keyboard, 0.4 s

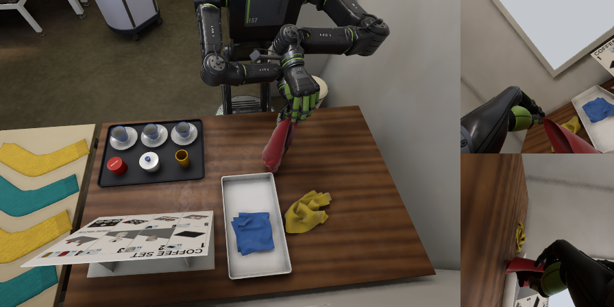R 213 686 461, -48 47 -74, 73 -24 -63, 11, tips 15 28 124, 15 64 125, 6 43 74, -10 40 66, -21 39 59. L 193 495 362, 12 83 -54, -17 55 81, 0, tips 13 -44 125, 22 -51 126, 5 -51 127, -13 -47 122, -27 -49 110. Base. Camera 802, 1 90 44, 100 -1 0

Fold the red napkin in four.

-
